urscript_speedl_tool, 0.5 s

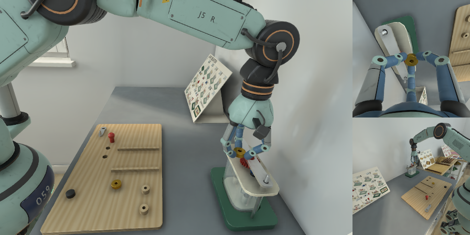R 170 294 362, 0 100 0, -79 0 62, 23, tips 0 -19 146, 17 10 145, -18 10 146. Base. Camera 492, 2 49 87, 100 -4 0

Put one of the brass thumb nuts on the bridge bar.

speedl(in_tool([0.034, -0.138, -0.017, 0.01, -0.01, -0.56]), a=5)
rq_move(239)
set_thumb([0.000, 0.000, 0.000])
set_index([0.000, 0.000, 0.000])
set_middle([0.000, 0.000, 0.000])
set_base([0.000, 0.000, 0.000])
